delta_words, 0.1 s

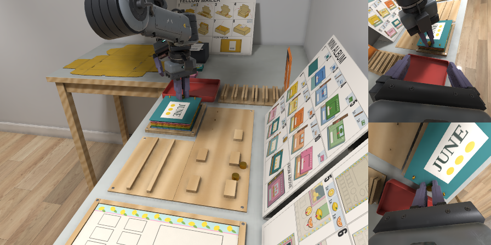R -28 413 872, 1 100 0, -88 0 -48, 17. L -60 357 1003, 23 55 -80, -91 40 2, 94. Base. Camera 463, -3 52 86, 100 5 0

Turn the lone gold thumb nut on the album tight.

R left 1 down 1 near 1 cw 29 close 17 L away 1 B500500500
